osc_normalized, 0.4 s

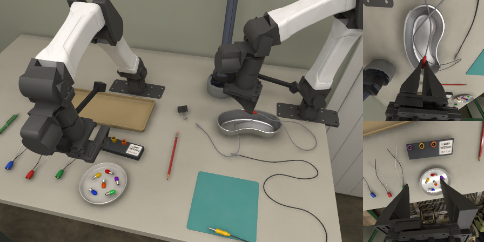R 398 -295 116, -8 2 -100, 1 100 2, 75. L 168 107 84, -2 -10 -100, 99 -15 0, 9. Camera 807 43 705, -66 -16 -74, -22 98 -1

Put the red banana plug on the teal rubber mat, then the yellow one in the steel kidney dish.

[0.000, 0.000, 0.000, 0.000, 0.000, 0.000, -1.00, 0.074, -0.019, 0.070, -0.015, -0.011, 0.026, 1.00]
